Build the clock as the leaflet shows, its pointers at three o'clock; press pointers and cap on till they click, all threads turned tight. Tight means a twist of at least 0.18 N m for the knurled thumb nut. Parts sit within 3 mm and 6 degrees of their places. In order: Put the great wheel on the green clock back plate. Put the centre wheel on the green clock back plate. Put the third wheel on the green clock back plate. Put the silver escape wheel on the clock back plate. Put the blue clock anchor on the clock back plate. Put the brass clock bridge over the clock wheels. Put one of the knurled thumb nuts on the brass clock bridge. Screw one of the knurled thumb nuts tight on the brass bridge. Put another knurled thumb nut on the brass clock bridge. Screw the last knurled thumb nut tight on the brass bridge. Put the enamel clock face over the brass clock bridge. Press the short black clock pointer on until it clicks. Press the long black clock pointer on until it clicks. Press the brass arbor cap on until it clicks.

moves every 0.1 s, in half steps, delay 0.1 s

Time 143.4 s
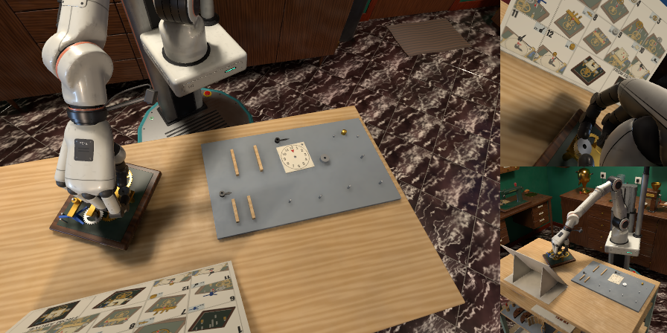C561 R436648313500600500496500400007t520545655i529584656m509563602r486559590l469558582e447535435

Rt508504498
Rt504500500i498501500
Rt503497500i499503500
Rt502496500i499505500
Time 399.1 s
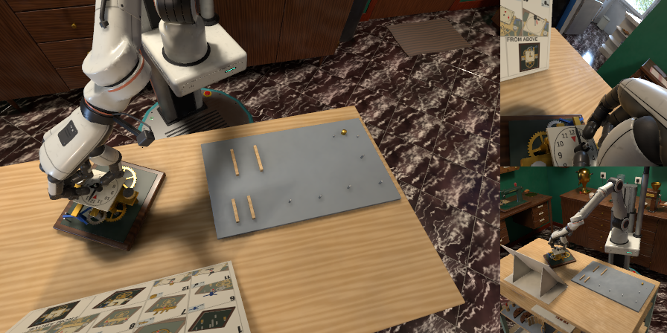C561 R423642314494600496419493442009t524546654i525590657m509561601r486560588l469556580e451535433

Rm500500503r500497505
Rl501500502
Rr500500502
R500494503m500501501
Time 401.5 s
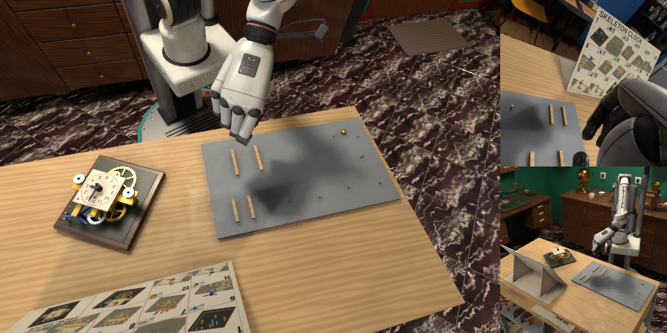C561 R513629347497600492473491404009t524545655i525588657m509562605r486557594l470556585e455531457

R604512537503476497500
R607514537503476497500
R604518537500478497500
R604520537500478497500
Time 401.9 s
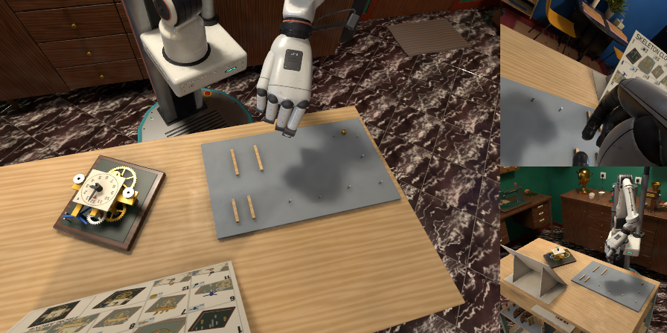C561 R535632355498600492490492401009t524545655i525588657m509562605r486557594l470556585e461532453

R602524536503476497500
R599528536503476497500
R597534536500478497500
R595542534500480497500
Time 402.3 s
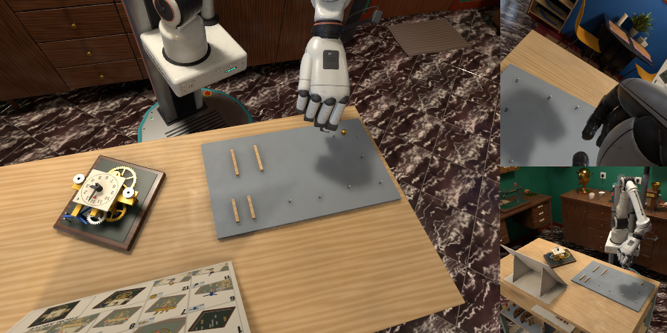C561 R557638364499600492506492400009t524545655i525588657m509562605r486557594l470556585e471534449

R581550529500482497500
R563552522501486496500
R541550515501490496500
R518540507500494497500
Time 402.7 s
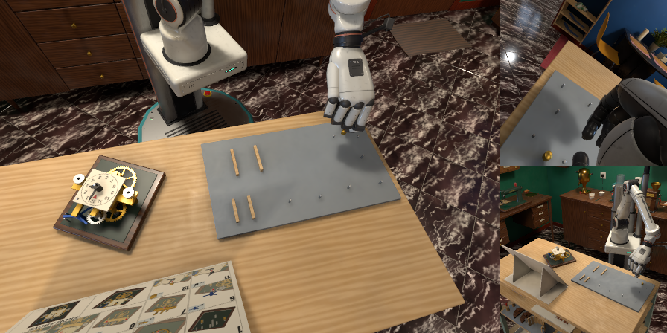C561 R574649370501600493518493402009t524545655i525588657m509562605r486557594l470556585e481537445

R506526503
hold
hold
hold
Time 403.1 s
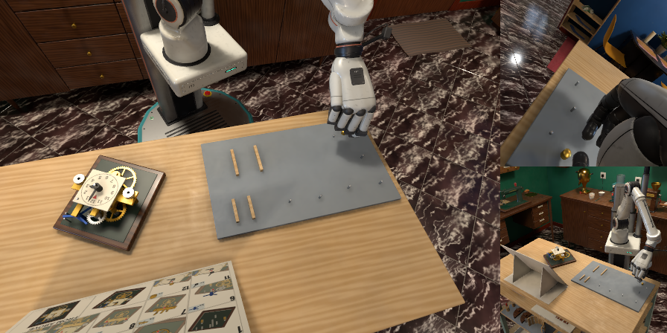C561 R575653370501600493519492402009t524545655i525588657m509562605r486557594l470556585e483538444

hold
hold
R496498499
hold
hold
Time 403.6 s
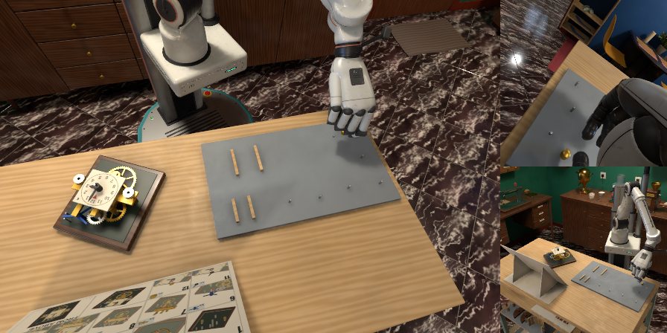C561 R575653370502600493519492402009t524545655i525588657m509562605r486557594l470556585e483538444

hold
R503508503
R509518503
R509522503499500499500
R506522503
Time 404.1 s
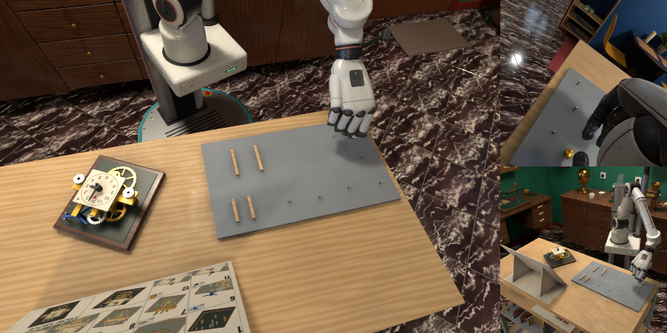C561 R577656370501600493519492402009t524545655i525588657m509562605r486557594l470556585e485539444

R501518501
R499514501t500503500i500497500
R497508500t500505500i501495500
R497504500i501495500
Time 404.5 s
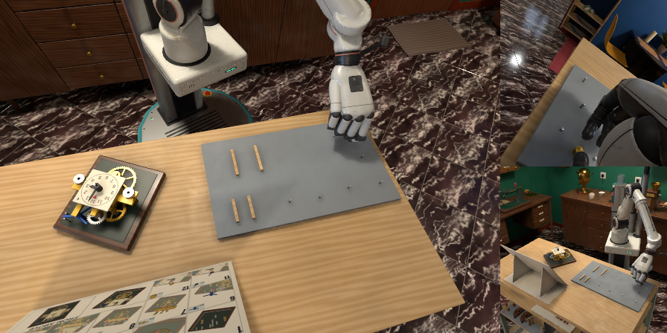C561 R577660371502600492519492402006t525547655i525587657m509562605r486557594l470556585e487540443

Rt500504500i501494500
R497500500i500495500
Rt500503500i500494500
R497498500t500503500i501494500
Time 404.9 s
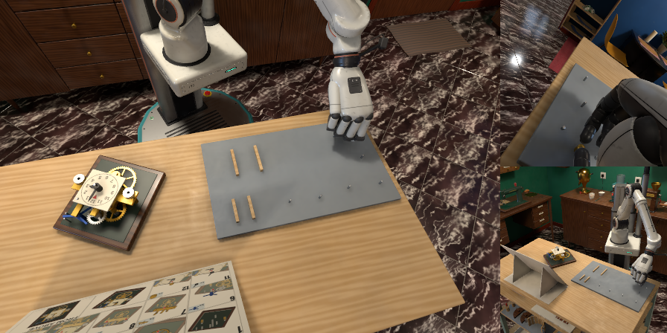C561 R577660370502600492519492402000t525551655i526580657m509562605r486557594l470556585e487540443

Rt500500499i500498499
Rt500502497i500497497m500500498r500500499l500500499
Rt501505496i501495496m500499495r500500496l501500496
Rr500500496
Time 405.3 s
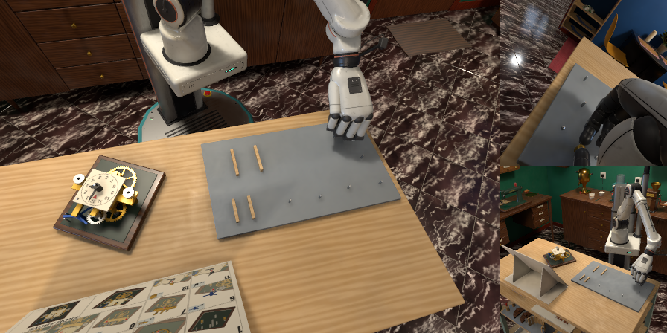C561 R577660370502600492519492402000t524551654i526579657m509562603r486557592l470556583e487540443

Rt501507498m500500495r500500496l501501496
Rm500500495r500500496l501501496
Rm500500496r500500496
Rt501506497m500500496r500501496l500501497
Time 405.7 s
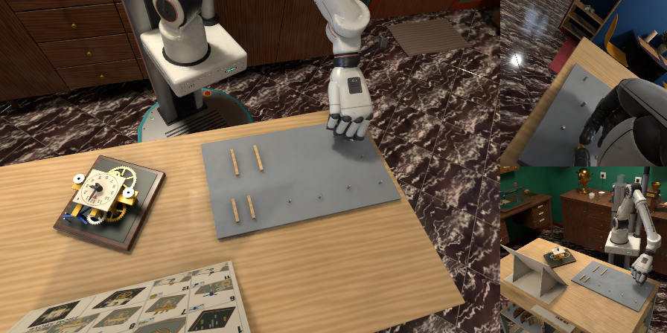C561 R577660370502600492519492402000t524551655i526579657m509561597r486557587l470557578e487540443

R497496500m500500496r500501496l500501497
R497488500m500500496r499501496l500501497
R497476500m500501496r499501497l500501497
R493456499
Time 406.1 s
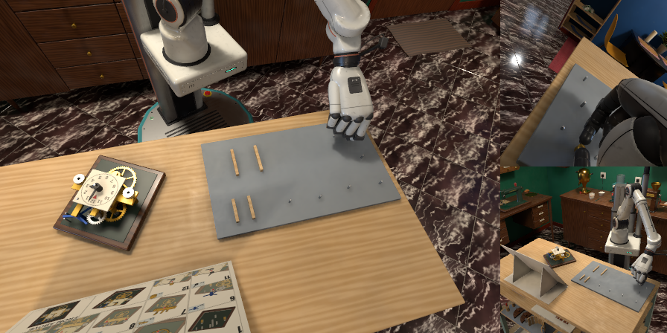C561 R577659370502600492519492402000t524551655i526579657m509561592r486558582l470558574e486540443

R482438496m500502498r500502498l500501498
R453432485
R426434475
R412446470r499502499
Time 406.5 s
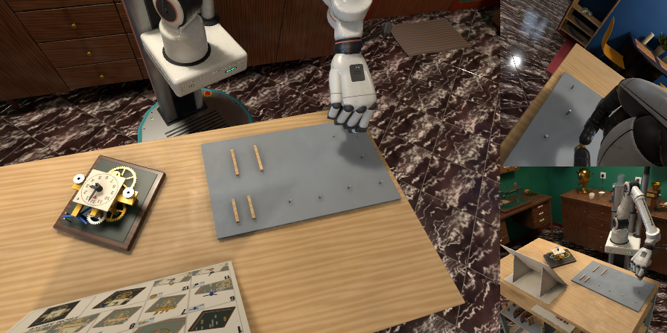C561 R571646368502600492519491402000t524551655i526579657m509564589r486560580l469559572e475535447

R403454467
R399466466
R398470464
R395474462
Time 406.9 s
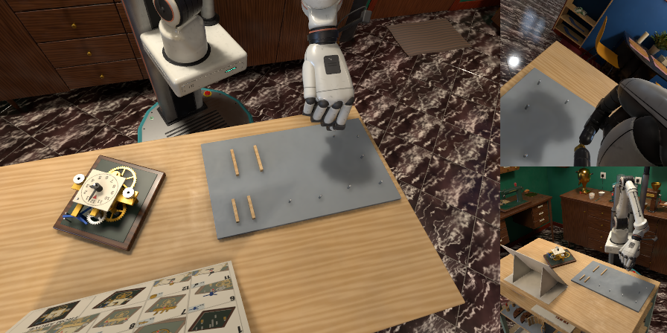C561 R550638361503600492520492402000t524551655i526579657m509564589r485561579l469559572e460532453

R396478463500502503500
R395482465
R398482464
R398484464
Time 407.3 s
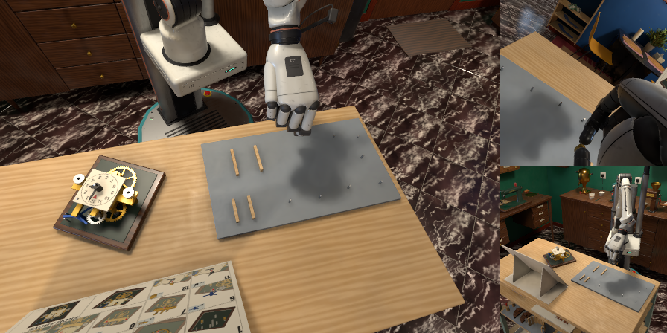C561 R528633352503600492519492402000t524551655i526579657m509564589r485561579l469559572e451531460

R396488463
R393488463
R393490463
R393490463
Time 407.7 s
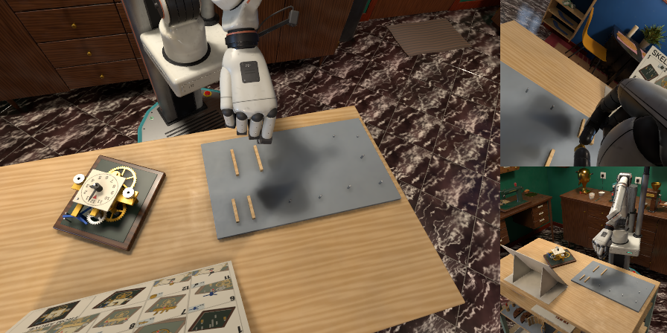C561 R503630343503600492519492402000t524551655i526579657m509564589r485561579l469559572e449531466

R395492465
R395492465
R398494464
R396496463
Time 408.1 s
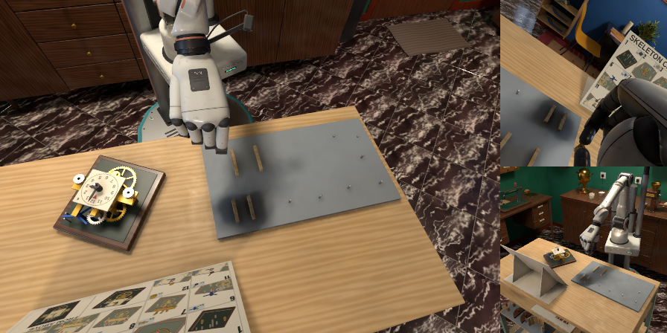C561 R484629336503600492519492402000t524551655i526579657m509564589r485561579l469559572e451531466

R393498463
R393500463
R395500465
R398502464
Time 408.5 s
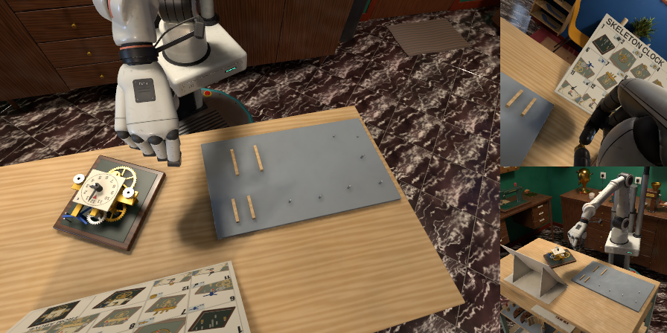C561 R458629326503600492519492402000t524551655i526579657m509564589r485561579l469559572e452531459

R395502462
R396504463
R399506466
R408510469499502501500
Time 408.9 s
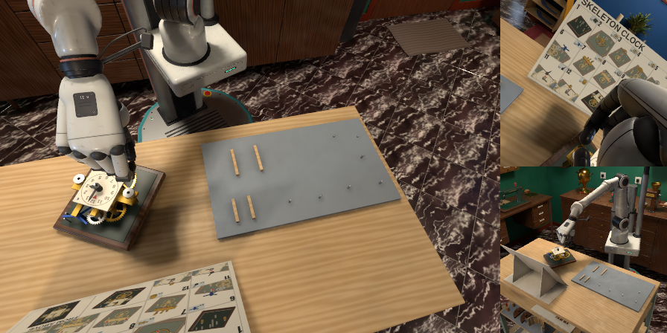C561 R436630318502600492519492402000t524551655i526579657m509564589r485561579l469559572e448532447

R422514474
R445518482
R469520489
R487514496
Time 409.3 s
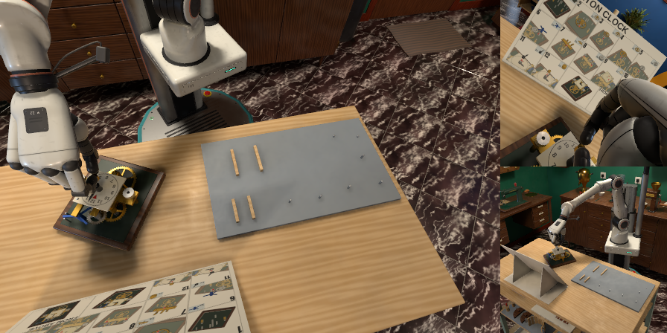C561 R423634313503600492518492402000t524551655i526579657m509564589r485561579l469559572e444534439

hold
hold
hold
hold
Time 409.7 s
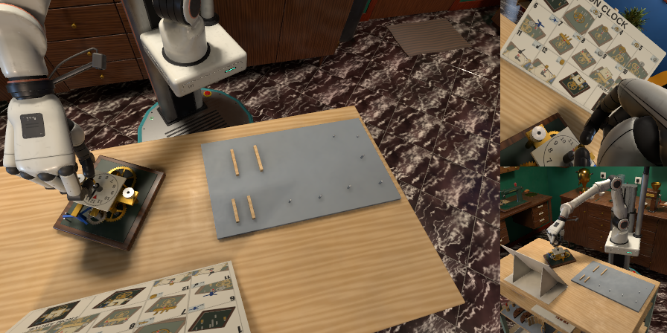C561 R423634313502600492518492402000t524551655i526579657m509564589r485561579l469559572e444534439

hold
R503500503
hold
R503498503
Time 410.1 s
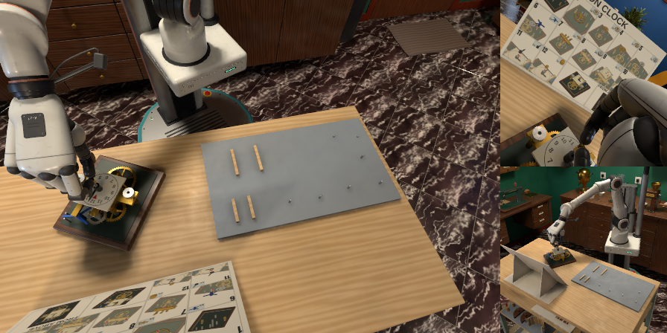C561 R423634313502600492518492402000t524551655i526579657m509564589r485561579l469559572e444534439

hold
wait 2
R500502500
R499506499503500500500
R499508499
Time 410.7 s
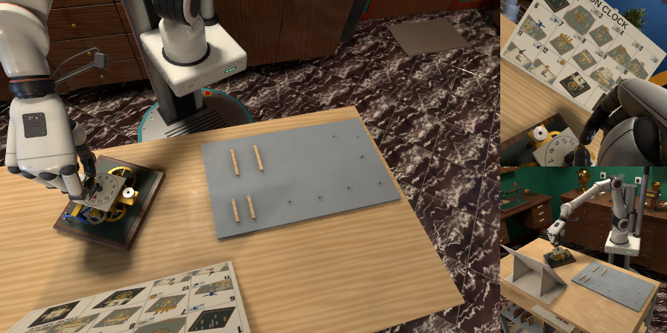C561 R423635313502600493518492402000t524551655i526579657m509564589r485561579l469559572e444534439

R500506500
R501504501t502507497i500495498
R500502503
R500504503
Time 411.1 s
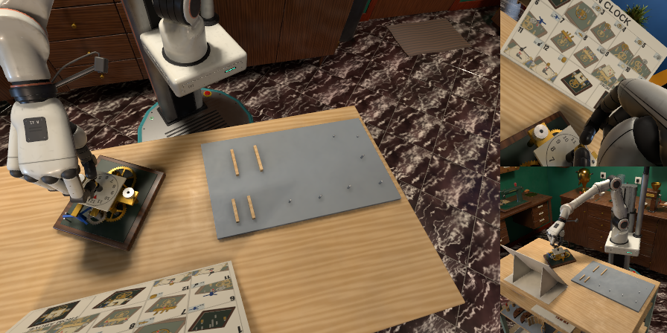C561 R423636313502600493518493402000t525551655i526579657m509564589r485561579l469559572e443534438

R500504500
R501506501
R501508501
R501508501
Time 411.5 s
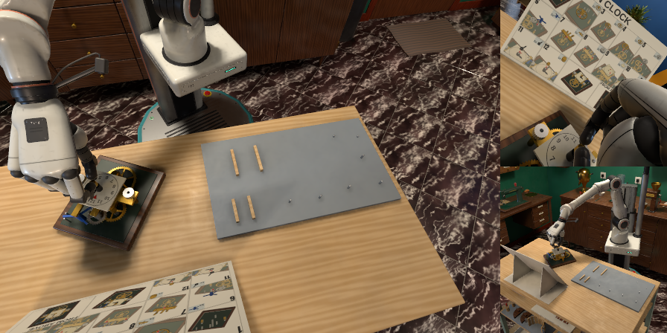C561 R423637313502600493518493402000t525552655i526580658m509564589r485561579l469559572e443534438

hold
hold
hold
R500504500t502509496i502492495m500500501l500500501
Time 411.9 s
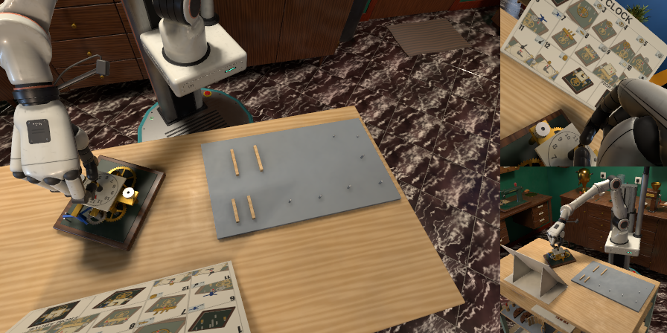C561 R423638313502600493518493402000t525552655i526579658m509564589r485561579l469559572e443534438

R500510500t502511495i502489494
R501514501t502512494i502489494
R501518501m500500499l501500500
R503518500
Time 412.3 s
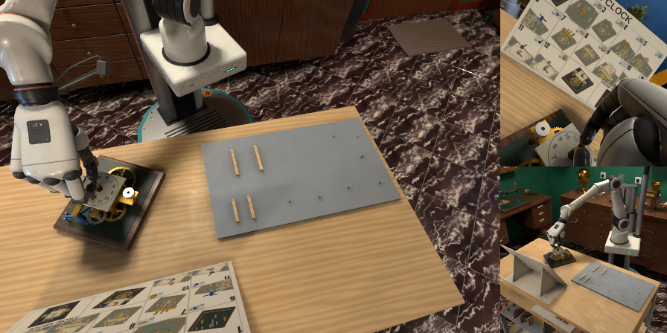C561 R423639313502600493518492402000t525551654i526579656m509564590r485561580l468559573e443534437

R503520500t502511496i502491496
R503522500
Rt501510497m500500501r500500501l501500501
R503524500
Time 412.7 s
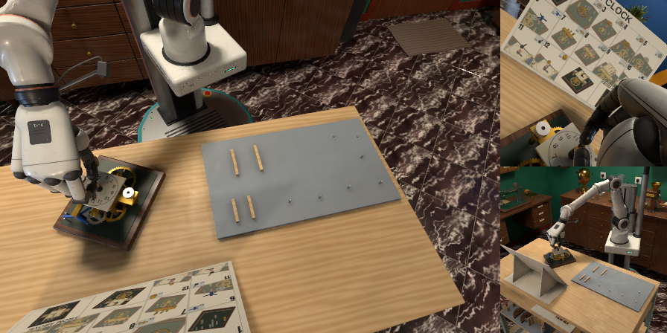C561 R423639313502600492517492402000t525550654i527579656m509564589r485561580l469559573e443534437

hold
Rt501511496i501490496m500500501
hold
Rt501513496i502489495m500500499r500500499
R500502500500500500500
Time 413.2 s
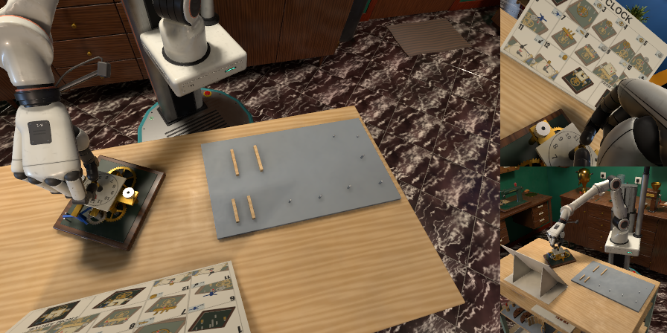C561 R423639313502600492518492402000t524550654i526578656m509564590r485561581l469559573e443534437

R501506501
R501510501501500501500t500506497i500494497
Rt500499499i500500499m500500501r500500501
Rt500498499i500501499r500500501
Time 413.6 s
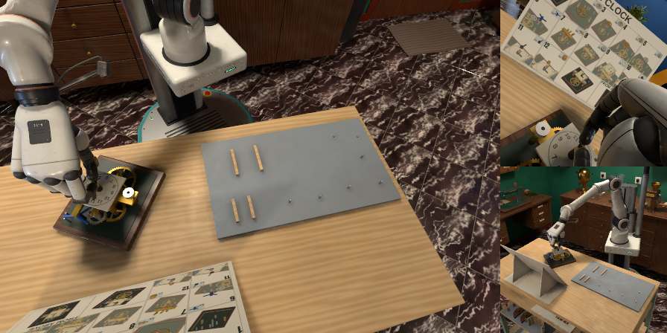C561 R423639313502600493517493402000t524550654i526578656m509564589r486561580l469559573e443534437

Rt500498500i500502500r499500500
Rt500497500i499503500r500500499
Rt500497500i499503500
Rt500496500i499504500
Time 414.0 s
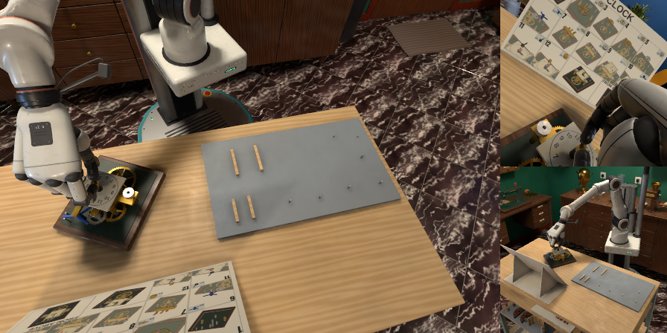C561 R423640313501600493518493402004t524547653i526581655m509564590r486561581l469559573e443534437

Rt500498500
Rt500500501i499504501m500499504r500499502l500499502
Rm500499508r500500505l500500504
Rm500500509r500499506l501498507
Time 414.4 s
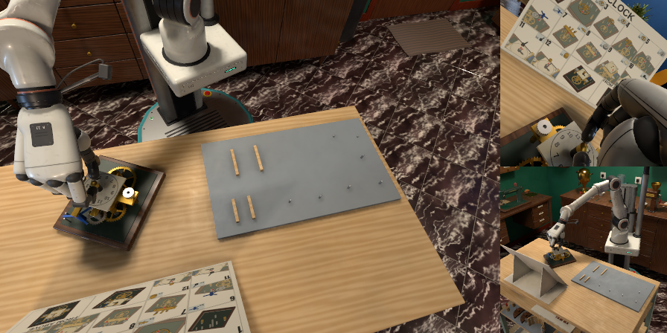C561 R423640313501600493518493402008t524545654i525586656m509562595r486560583l469559575e443534437

Ri500501500m500500504r500499505l500499505
Rm500500503l501497505
Rm500500503r500500503l501498504
Rr500500503
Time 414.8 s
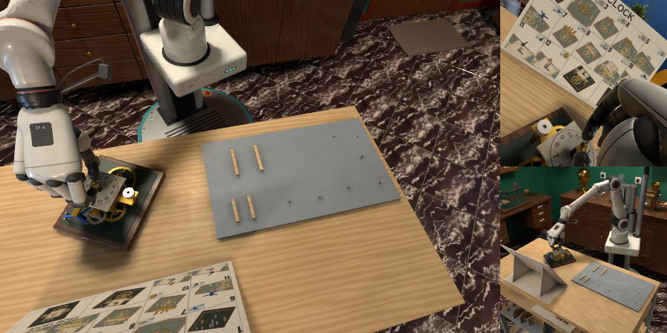C561 R423640313501600493518493402008t524546654i525587656m509562600r486559588l469556582e443534437

R501492501m499500503r500500503l501500502
R501478501m499500503r500499502
R501458504t500494500i499506500r500499502
R502440507t500490501i499510500m500500502
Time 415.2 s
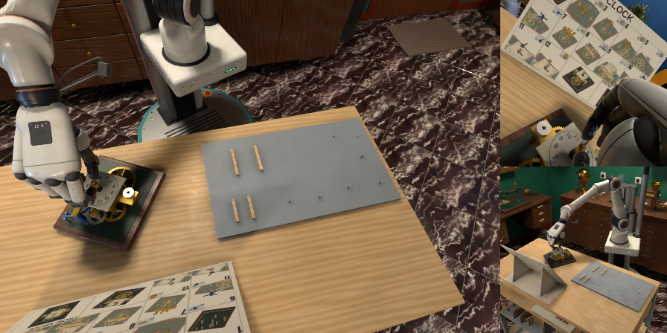C561 R423637313501600493518493402008t524546654i525588656m509562604r486558592l470555585e444534439

R502428513i499508500r500499501
R503422517501500499500r500499501
R503426517t500499500
R502438516
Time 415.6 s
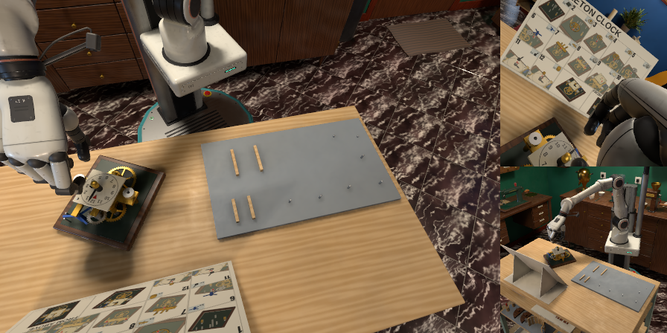C561 R423622316502600493517492402023t524536655i524597656m509562605r486557594l470555585e446532446

R502454513
R502470510
R500484506
R500492503
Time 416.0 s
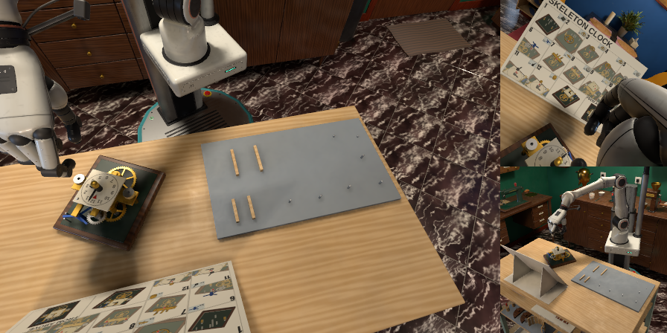C561 R424613318502600493517493402022t524536655i524597656m509562605r486557594l470555585e447532449

hold
hold
hold
hold
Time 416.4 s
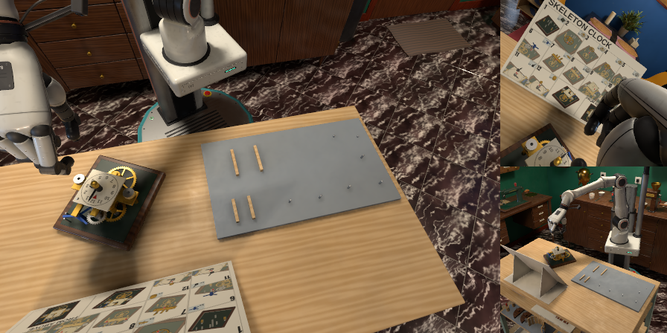C561 R424612318502600493517493402022t524536655i524597656m509562605r486557594l470555585e447532449

hold
hold
hold
hold
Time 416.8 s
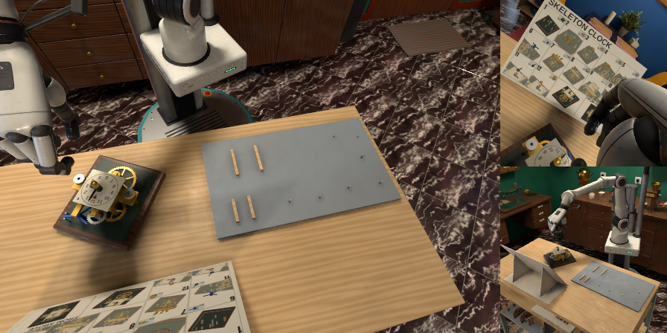C561 R424612318502600493518493402022t524536655i524597656m509562605r486557594l470555585e447532449

hold
hold
hold
hold
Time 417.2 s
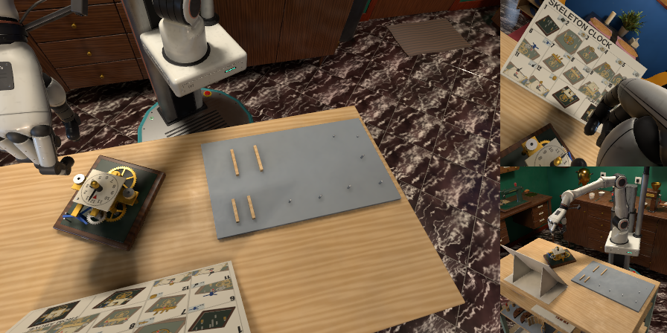C561 R424612318502600493518493402022t524536655i524597656m509562605r486557594l470555585e447532449

done
